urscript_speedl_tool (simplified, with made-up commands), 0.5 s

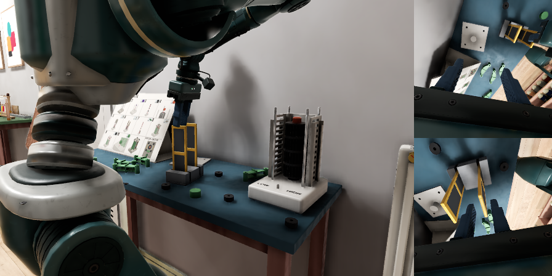R -81 95 791, -18 98 10, -46 0 -89, 27. L -63 -77 963, 0 100 0, -42 0 -91, 66. Base. Camera 285, 0 18 98, 100 0 0

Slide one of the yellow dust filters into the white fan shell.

right: speedl(in_tool([0.003, 0.000, 0.014, 0.00, 0.00, 0.00]), a=5)
right: rq_move(193)
left: speedl(in_tool([0.000, 0.000, 0.000, 0.00, 0.00, 0.00]), a=5)
left: rq_move(101)
set_base([0.000, 0.000, 0.000])
